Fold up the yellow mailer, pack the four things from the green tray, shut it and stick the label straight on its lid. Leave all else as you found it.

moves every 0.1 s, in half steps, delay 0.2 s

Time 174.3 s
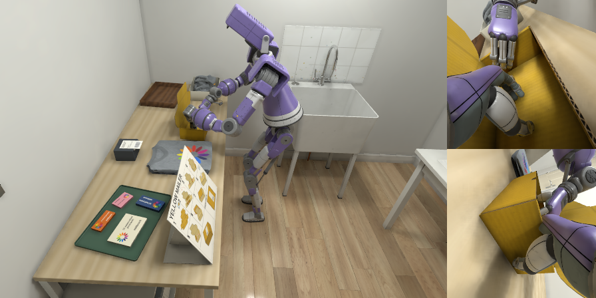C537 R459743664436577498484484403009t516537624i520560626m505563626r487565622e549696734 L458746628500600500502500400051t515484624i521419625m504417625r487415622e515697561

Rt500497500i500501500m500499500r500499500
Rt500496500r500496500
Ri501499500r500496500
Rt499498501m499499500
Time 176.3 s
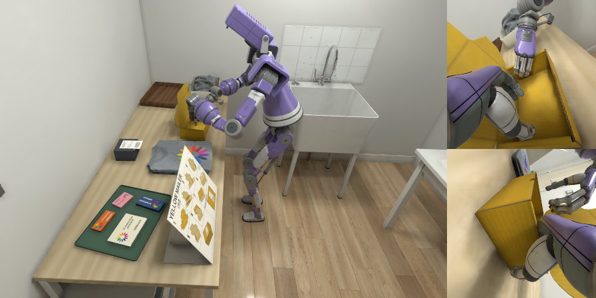C537 R460737664436577500483486402036t515522625i521572625m504572626r487573622e549695734 L462720612495600502520503402054t515487624i521418625m504417625r487417622e524690540

R520436507494502468500t501498500i500502500m500501500r500502500 L528490396504466508500t499500500i500501500m500500501r500502500
R523450517494510472500m500502500 L533492400504466508500t500496500i500503500m500501500r500502500
R521462525493520476500t500497499i500503499m500503500r500503500 L537494408504464504500t500503500i500499500m500502500
R518476531493528480500t500499500i500501500 L540498420504464500500t500501500i500501500m500503500r500502500
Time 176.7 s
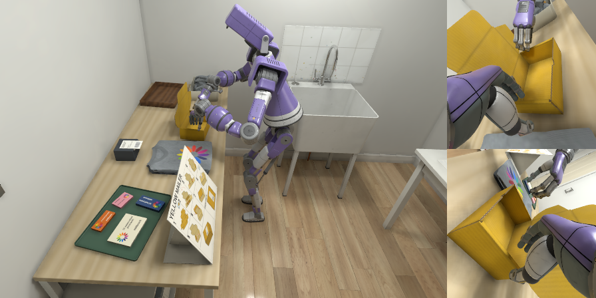C537 R463722664453588497480486403044t515517625i521576626m504576625r488577622e543689739 L467717590488599504543508410048t515483624i521421625m504418625r487419622e544681523

R516482537493532482500t500497500i500502500m500502500r500502500 L544502429502464498500m500503500
R516484539495534482500i500503500m500503500r500503500 L547506435502466496500r500502500e590480489
R518484541495534482500t500497500 L551506435502464496500t500497500i500502500
R518484541495532484500i500502500m500502500r500502500 L553508435502464496500t500492499i500504500m500501500
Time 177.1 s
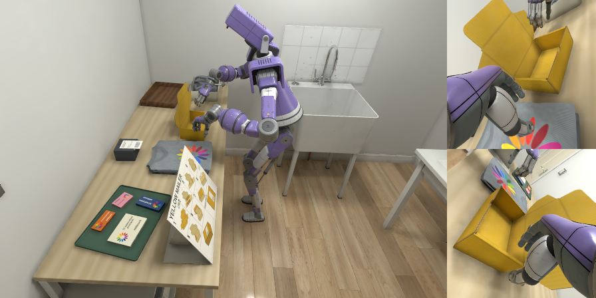C537 R467717671465594500460485410049t515515625i521579625m504579625r488579622e547686742 L475716574486599503564511424047t515484624i521422625m504421625r487421622e562672516

R516484541495532484500t500498500i500502500m500502500r500502500 L555508435502462496500t500498500i500501500r500501500
R514486541495534482500t500498500i500502500m500502500r500502500 L553510435502462496500t500494500i500504500m500503500r500502500
R512488543495534482500t500497500i500503500m500503500r500503500 L553510435502462494500t500503500i500499500m500502500
R512488543495532484500t500498500i500502500r500502500 L555510435502464494500t500502500i501500500m500502500
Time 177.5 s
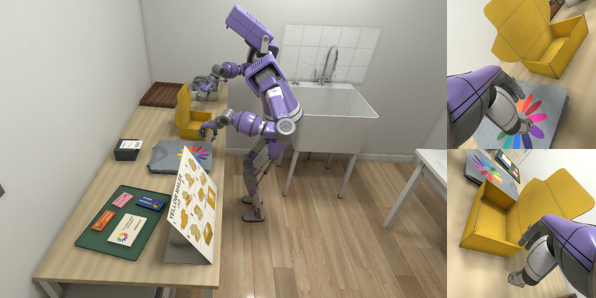C537 R471713680477597503438488423055t515512625i521582625m504582625r488582622e551683746 L486717561487599502582512444041t515479624i521425625m504422625r487422622e583676523

R510490542495532488500 L555510437502464496500i500499500
R508492544495534490500t500501500i500499500m500499500r500499500 L553508437504464496500m500499500r500501500
R508492544496536492500t500501500r500499500e524494507 L551508437504464496500t500496500i500502500m500501500
R506492544498538494500m501500500e524496505 L549508441502466496500t500500501i500501500
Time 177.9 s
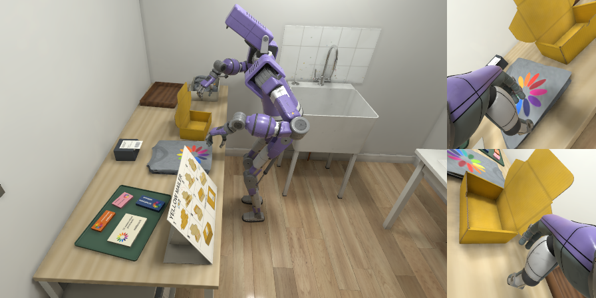C537 R474711689487599504420492440059t515510625i521584625m504584625r488584622e556679749 L497718547489599501594511467041t515481624i521425625m504425625r487424622e599677532

R506494544498538496500t500505500i500497500m500499500r500499500 L534506462500478496500t500495500i500503500m500502500
R502494544498536496500t500500499i500499500m501500500r500498500 L513502487500492498500t500502500i500499500
R502496544496536496500t500505500i500497500m500498500 L500502498i500499500
R500496546496536496500t500499500i500499500m500498500
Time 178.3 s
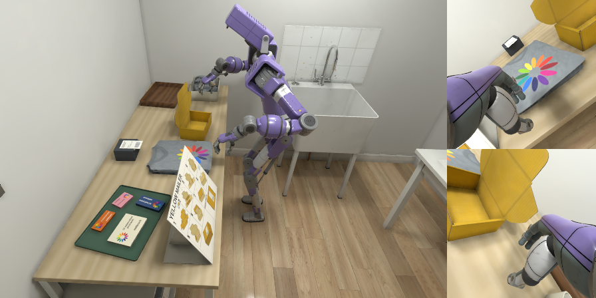C537 R476709698492600504407494464055t515513625i521582625m504583625r488583622e560678750 L505719537491600501599509486037t515478624i521427625m504426625r488425622e606676538

R502496546498536496500 Lt500501500m500499500
R502496546498536496500t500499500m500498500r500499500
R502496546498536496500
R502498546498536494500t500501500i500499500m500498500r500498500 L500500500
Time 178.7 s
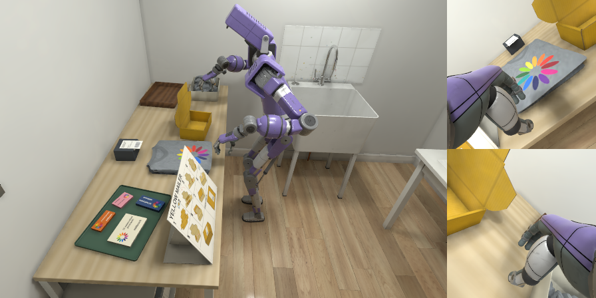C537 R476708707496600502401496489053t515513624i521580625m504581625r488582622e564678750 L505719537491600501599509486040t515481624i521425625m504426625r488425622e606676538

R502496546498538496500t500505500i500497500m500499500
R502496542498534496500t500501500i500499500
R501498526498522498500
hold
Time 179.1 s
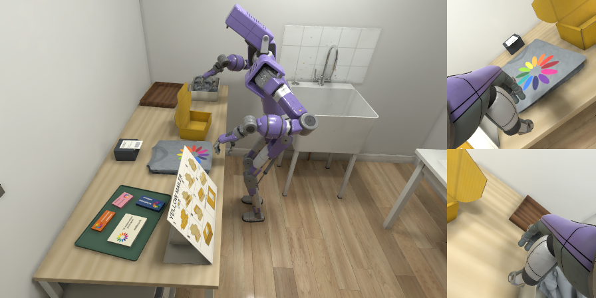C537 R477707717499600500401499516049t515515624i521579625m504579625r488580622e565679750 L505719537491600501599509486041t515481624i521425625m504425625r488425622e606676538

R500500502
hold
hold
B500502500
B500504501
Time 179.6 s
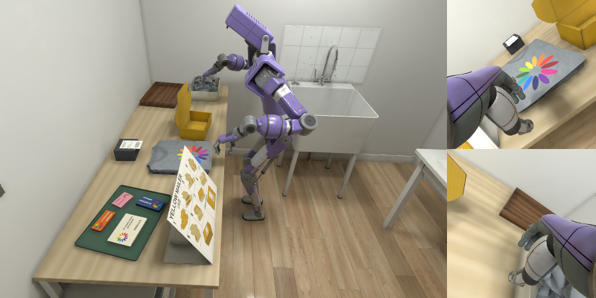C537 R477707719499600500403499523050t515515624i521579625m504579625r488580622e565679750 L505719537491600501599509486041t515481624i521425625m504425625r488425622e606676538

B500507502
B501511503
B501514504
B501517504
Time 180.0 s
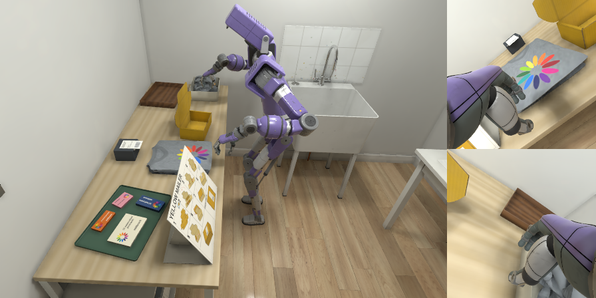C537 R477707717499600500402499522050t515515624i521579625m504579625r488580622e564679747 L505719535491600501599509486041t515481624i521425625m504425625r488425622e606676535

B501519505
B501522506
B501525507
B501527507
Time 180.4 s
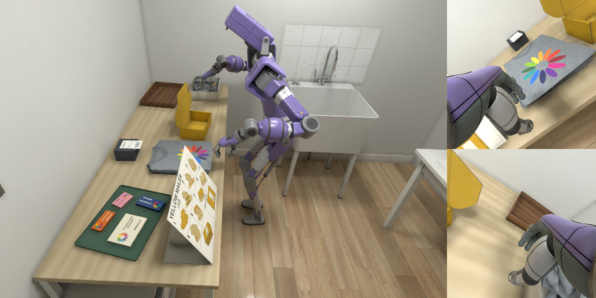C537 R475707708499600500402499521050t515515624i521579625m504579625r488580622e562679739 L506719527491600501599509488041t515481624i521425625m504425625r488425622e607676528

B502529508
B502532509
B502533509
B501536510
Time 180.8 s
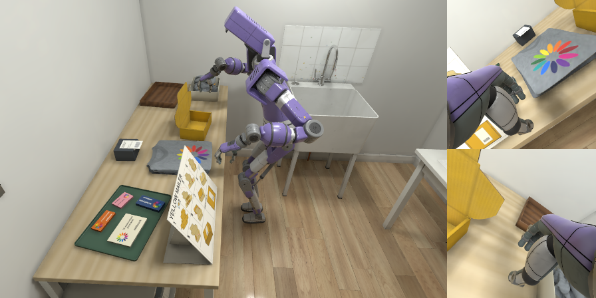C537 R472707695499600500402499519050t515515624i521579625m504579625r488580622e558679727 L507719514491600501599509490041t515481624i521425625m504425625r488425622e608676517

B502537510
B502538510
B502539511
B502541511
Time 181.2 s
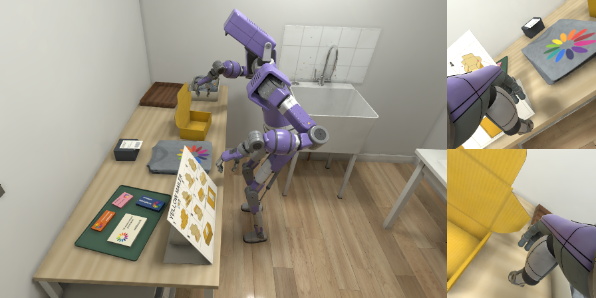C537 R469707677499600500401499516050t515515624i521579625m504579625r488580622e554679711 L509719497491600500599509492041t515481624i521425625m504425625r488425622e610676503

B502541511
B502542511
B502541512
B502542512
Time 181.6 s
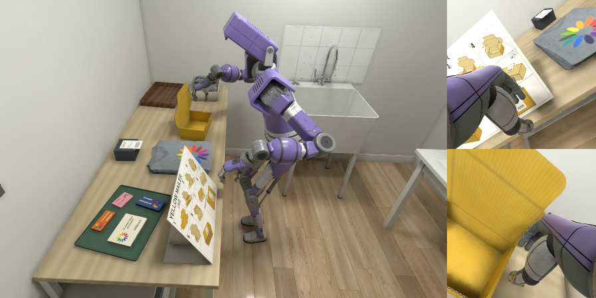C537 R466707657499600500401499513050t515515624i521579625m504579625r488580622e550679694 L512719479491600500600509496041t515481624i521425625m504425625r488425622e613676487

B502541511
B502541511
B501540511
B501539511
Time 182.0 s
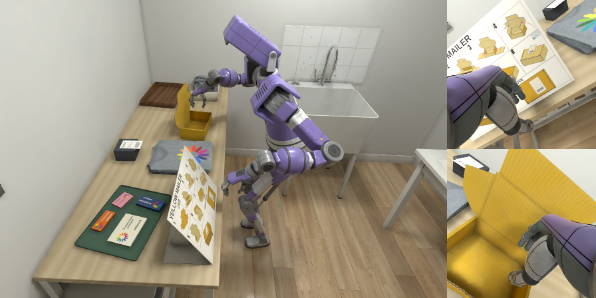C537 R463707636499600500400499509050t515515624i521579625m504579625r488580622e546679676 L515719460491600500600509499041t515481624i521425625m504425625r488425622e616676472

B502537510
B502536509
B502534509
B502532509
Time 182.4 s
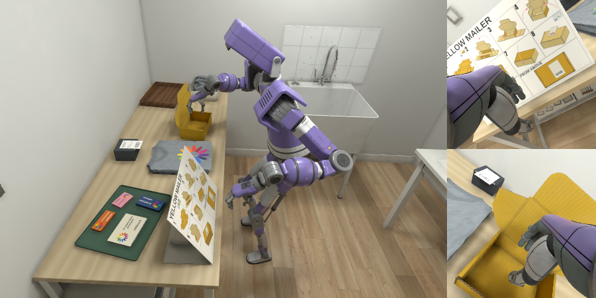C537 R462707617499600500400499506050t515515624i521579625m504579625r488580622e543679659 L519719442491600500600509502041t515481624i521425625m504425625r488425622e619676457

B502531509
B501529508
B501526507
B501523506
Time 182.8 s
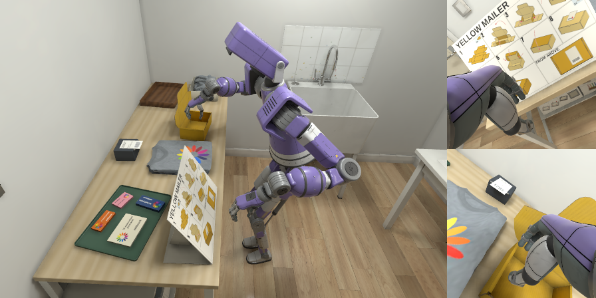C537 R461707601499600500400499504050t515515624i521579625m504579625r488580622e541679646 L523719427491600499600509505041t515481624i521425625m504425625r488425622e622676445

B501520505
B501518505
B501515504
B501512503
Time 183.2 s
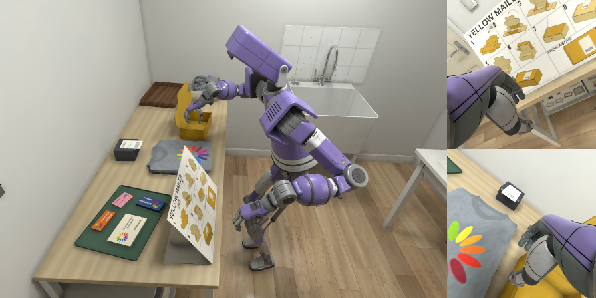C537 R461707589499600500400499502050t515515624i521579625m504579625r488580622e541679636 L525719417491600499599509506041t515481624i521425625m504425625r488425622e624676437

B500509502
B500506502
hold
B503501505
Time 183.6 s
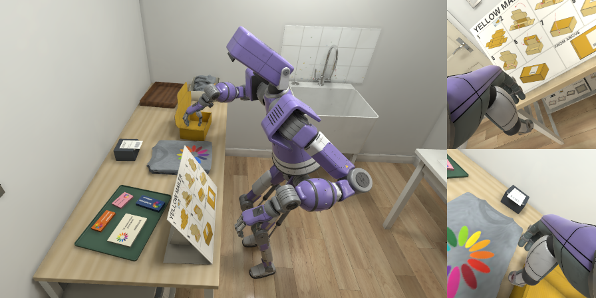C537 R461707584499600500400499501050t515515624i521579625m504579625r488580622e540679632 L527719412491600499599509507041t515481624i521425625m504425625r488425622e626676434

B507501515
B513502529
B519503542
B525505554
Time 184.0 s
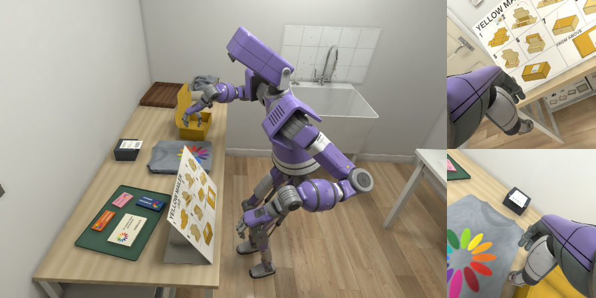C537 R458707580499600500400499498050t515514624i521579625m504579625r488580622e533679630 L528719410491600499599509510041t515481624i521425625m504425625r488425622e627676435

B529506563
B533506570
B535507576
B536508580
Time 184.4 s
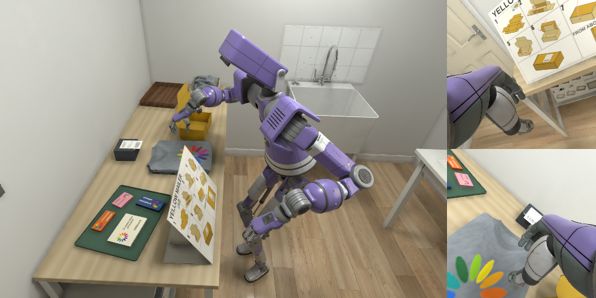C537 R440707557499600500402499482050t515514624i521579625m504579625r488580622e504679617 L536719400492600497596509526041t515481624i521425625m504425625r488425622e630676441

B536508579
R503498499500500500500 B536507578
B533506572
B530506566
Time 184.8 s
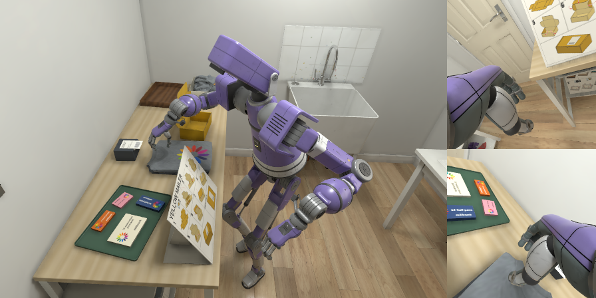C537 R421707519500600500408500460050t515514624i521579625m504579625r488580622e469679592 L551719389492600496588509547041t515481624i521425625m504425625r488425622e632676450

B526505557
B521504546
B516503535
B510502523
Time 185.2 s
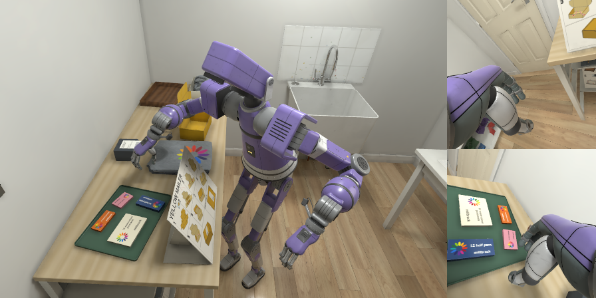C537 R412707487500600500417500445050t515514624i521579625m504579625r488580622e448679570 L563719382493600495578509562041t515481624i521425625m504425625r488425622e633676457

R501500501
hold
hold
hold
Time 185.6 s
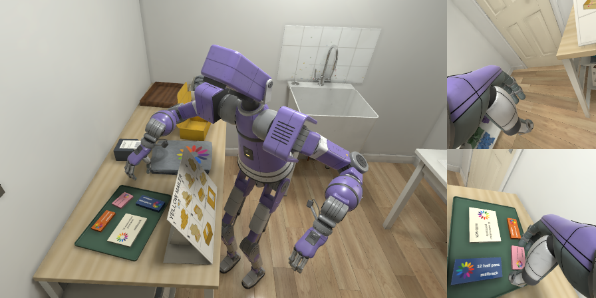C537 R411707477500600500420500440050t515514624i521579625m504579625r488580622e444679564 L568719381494600494574509566041t515481624i521425625m504425625r488425622e633676459

hold
hold
hold
hold
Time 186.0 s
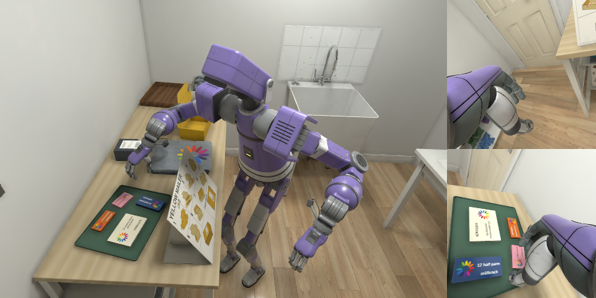C537 R411707477500600500420500440050t515514624i521579625m504579625r488580622e444679564 L568719381494600494575509566041t515481624i521425625m504425625r488425622e633676459

E490499
E465496
E431492
E400489
E380487
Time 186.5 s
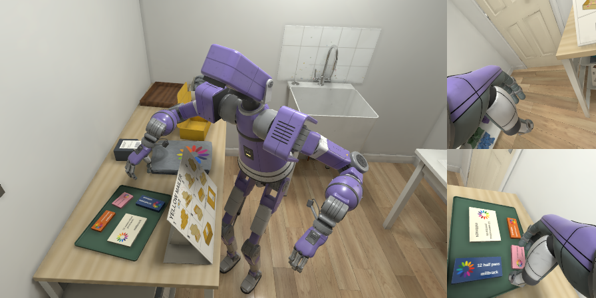C537 R411707477500600500420500440050t515514624i521579625m504579625r488580622e444679564 L568719381494600494574509566041t515481624i521425625m504425625r488425622e633676459

E380487
E399489
E432492
hold
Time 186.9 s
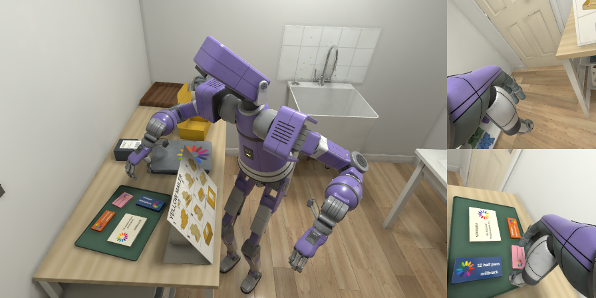C537 R411707477500600500420500440050t515514624i521579625m504579625r488580622e444679564 L568719381494600494574509566041t515481624i521425625m504425625r488425622e633676459

hold
hold
hold
hold
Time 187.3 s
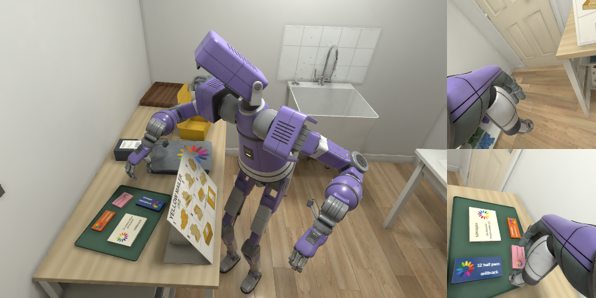C537 R411707477500600500420500440050t515514624i521579625m504579625r488580622e444679564 L568719381494600494574509566041t515481624i521425625m504425625r488425622e633676459

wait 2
Rt500496501i500506500m500502500
Rt500481500i500522497m500514499r500507500
Rt500465494i500538490m500532494r500522497
Rt499460486i500538486m500540488r500535492
Rt500468483i500525488m500535486r500540484
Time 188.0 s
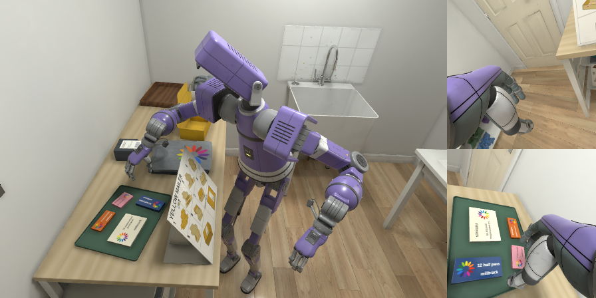C537 R411707477500600500420500440086t515496624i521601622m504594624r488588622e444679564 L568719381494600494574509566041t515481624i521425625m504425625r488425622e633676459

Rt499483487i500515490m500520489r500528487
Rt501493493m500510493r500515491
Rt501497497r500506496
hold
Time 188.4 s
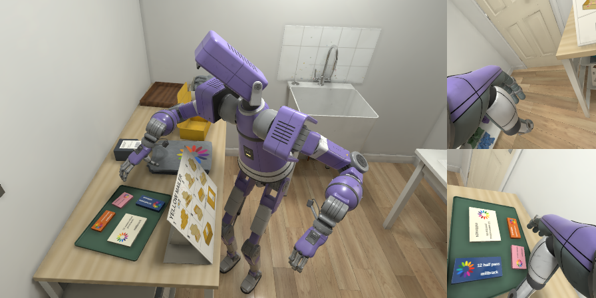C537 R411707477500600500420500440096t514465608i521629608m504629610r487628607e444679564 L568719381494600494574509566041t515481624i521425625m504425625r488425622e633676459

R500502498t500499499
R501506494498502496500
R501512488497506492500
R504520480495510487500e492510481
R507528471495514485500e488510475
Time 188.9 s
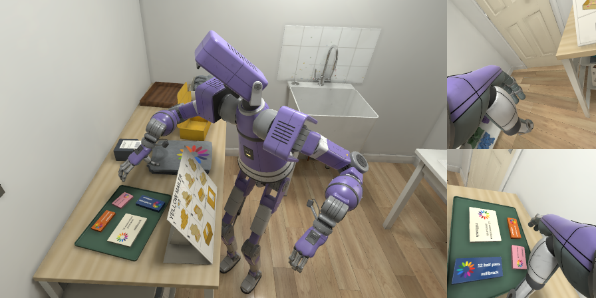C537 R411708477502600499419501441096t515464606i521630607m504631608r487630605e444680563 L568719381494600494574509566041t515481624i521425625m504425625r488425622e633676459

R510534463496518482500e485514466
R512538455496520478500e484518456
R515544447496520476500e483518450
R518544439496522478500e479514444
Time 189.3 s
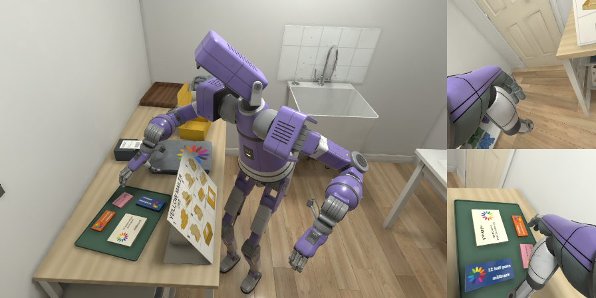C537 R413714470513599495414509450096t515464606i521630607m504631608r487630605e441683556 L568719381494600494574509566041t515481624i521425625m504425625r488425622e633676459

R520544434498524478500e476510437
R521544432502524480500e473506429
R519540429505524484500e471498425
R517538431507526489500e469490421
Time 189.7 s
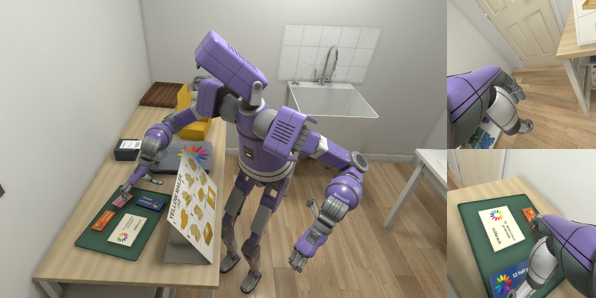C537 R417723457528595490410523464096t515464606i521630607m504631608r487630605e436685543 L568719381494600494574508566041t515481624i521425625m504425625r488425622e633676459

R510532435509526493500e470482419
R502528442512526499500e469476421
R493520451514526505500e471468423
R482514458513526513500e475462427
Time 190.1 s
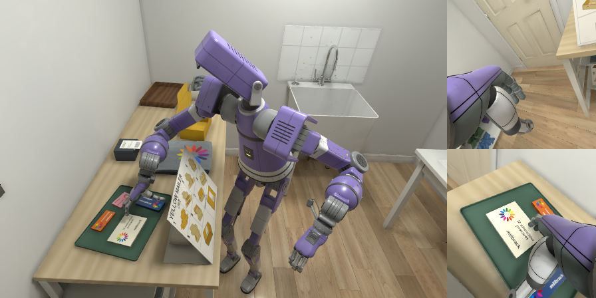C537 R420731443534594490407532483096t515464606i521630607m504631608r487630605e430682526 L568719381494600494574508566041t515481624i521425625m504425625r488425622e633676459

R471506465510526517500e478456434
R462500472510526521500e480454438
R456492480508524523500e483454446
R453486486506522525500e486456454
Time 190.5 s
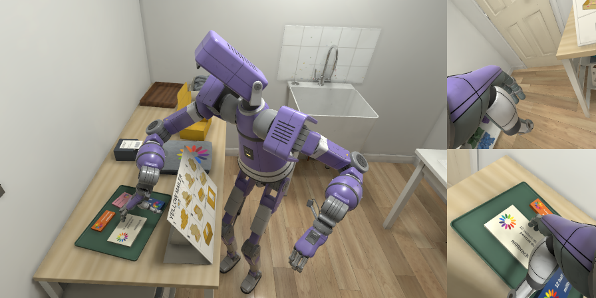C537 R416733435524597493403524504096t515464606i521630607m504631608r487630605e425673512 L568719381494600494574509566041t515481624i521425625m504425625r488425622e633676459

R453480489504520524500e490458461
R456480494502516520500e493464469
R462480494502512518500e494470475
R472486497501510514500e498478482
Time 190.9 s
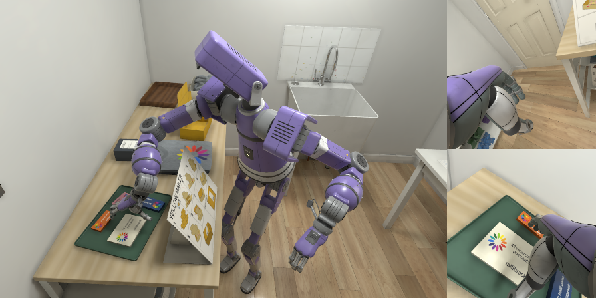C537 R405730432506600495402507520096t515464606i521630607m504631608r487630605e423665503 L568719381494600494574509566041t515481624i521425625m504425625r488425622e633676459

R484492498501506508500e499488490
hold
hold
hold
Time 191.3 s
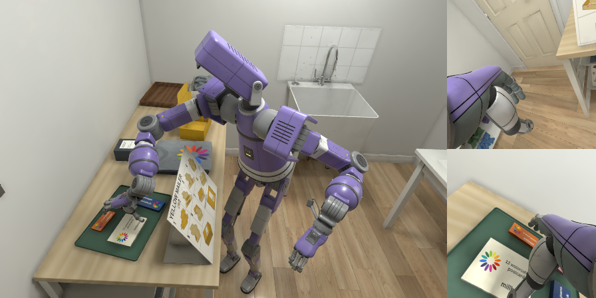C537 R400728432497600495403498526096t515464606i521630607m504631608r487630605e422662501 L568719381494600494574509566041t515481624i521425625m504425625r488425622e633676459

hold
R502530500500498500500t500502502i500497502m500498502r500498502
R504560498500496500500t500508507i500492507m500492507r500492507
R504574500500496500500t500512510i500488510m500488510r500488510
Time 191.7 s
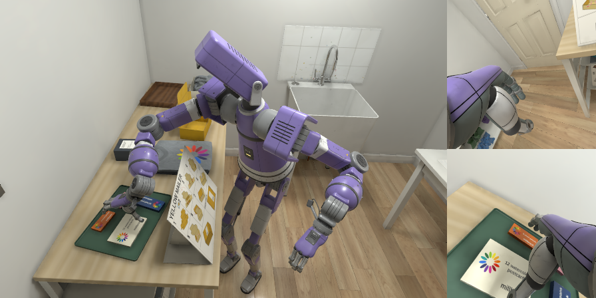C537 R400729432497600495403498525096t515464607i521629607m504630608r487630605e423663501 L568719381494600494574509566041t515481624i521425625m504425625r488425622e633676459

R502568498498496500500t500506506i500499500m500499500r500495504
R502556500t500504503i500498501m500499500r500496503
R502540500t500498498i500497502m500496502r500498502e509514491
R502522500t500500499i500497503m500496504r500497502
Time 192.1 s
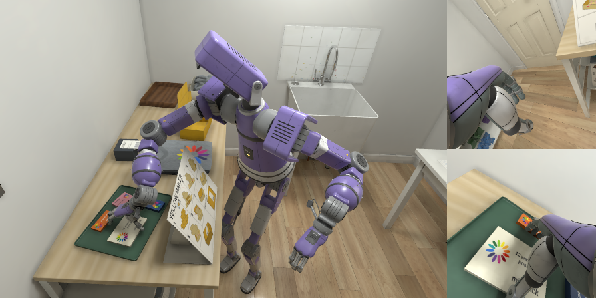C537 R400743431498600495403499523096t515473615i521623613m504624613r488621613e426669499 L568719381494600494574509566041t515481624i521425625m504425625r488425622e633676459

R500506500500500502500t500501500i500496503m500496504
Rt500503502m500498502
Rt500501500i500498501m500499500r500496503
Rt500506503i500495503m500497501r500494504
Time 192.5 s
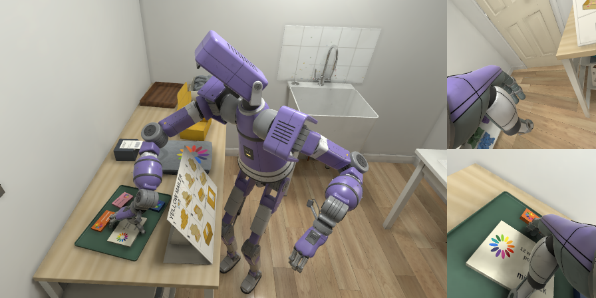C537 R400746431497600495403498522096t515475615i521618617m504619618r488618615e427670498 L568719381494600494574509566041t515481624i521425625m504425625r488425622e633676459

Rt500502501m500495503r500496503
Rt500508505i500491506m500489507r500493504
Rt500509506i500490506m500489506r500489504
Rt500509505i500488505m500488504r500489503
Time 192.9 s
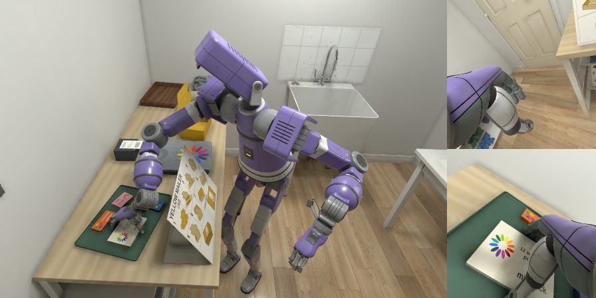C537 R401746431497600495403498522096t515479618i521613620m504613621r488613619e427670498 L568719381494600494574509566041t515481624i521425625m504425625r488425622e633676459

Rt500507503i500494502m500494502r500496501
Rt500501500i500501499m500495501r500497500
Ri500503499m500496501
Ri500503499r500499500
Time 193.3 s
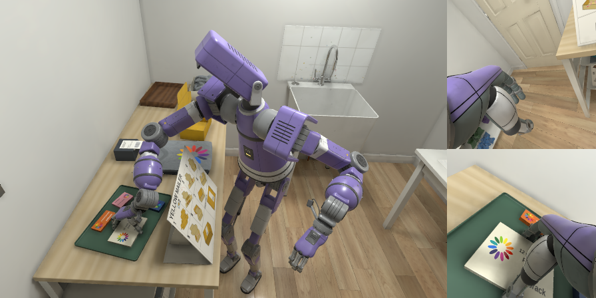C537 R400746432496600495403497522096t515486622i521605624m504608624r488603622e426670498 L568719381494600494574509566041t515481624i521425625m504425625r488425622e633676459

Rr500501500
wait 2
Rt500504501i500498500m500499500r500499500
Rt500511503i500494502m500497501r500498500
Rt500518504i500491503m500495501r500497501
R500504500t500519504i500491503m500494501r500496501
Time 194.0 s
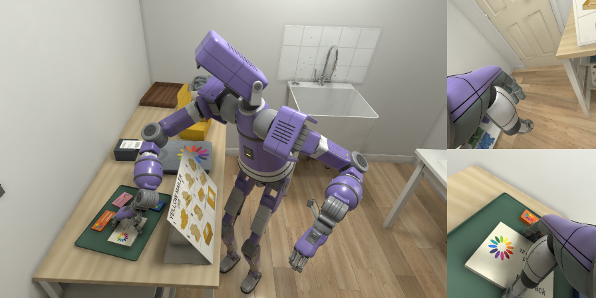C537 R400746431496600495403497522096t515487622i521606623m504608624r488604621e426670498 L568719381494600494574509566041t515481624i521425625m504425625r488425622e633676459

Rt500520504i499488503m500489501
Rt501521504i499486504
Rm500492502
hold
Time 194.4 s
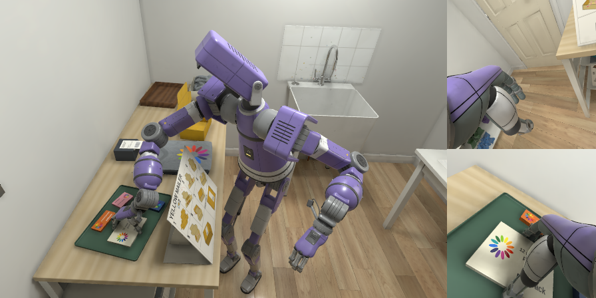C537 R400746431496600495403498522096t515489623i521605624m504605624r487604621e426670498 L568719381494600494574509566041t515481624i521425625m504425625r488425622e633676459

hold
R502496502
R502482502
R501450508
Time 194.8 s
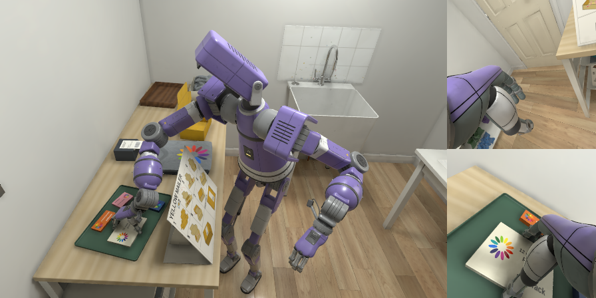C537 R400745432496600495403498522096t515489623i521604625m504604626r487603622e426670499 L568719381494600494574509566041t515481624i521425625m504425625r488425622e633676459

R502422516t499522504i500488503m500495500
R503416530500494500500e472456544
R504430539500486498500e473456554
R504448543502478498500
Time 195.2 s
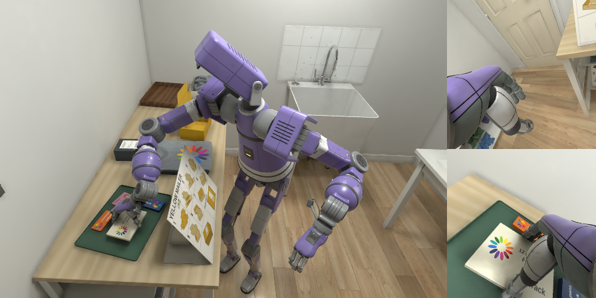C537 R401732435496600495402498521096t516488623i521604625m504604625r487603622e422664505 L568719381494600494574509566041t515481624i521425625m504425625r488425622e633676459

R504460545502470498500
R505468549500466500500
R505472549500468500500
R505484533500480500500
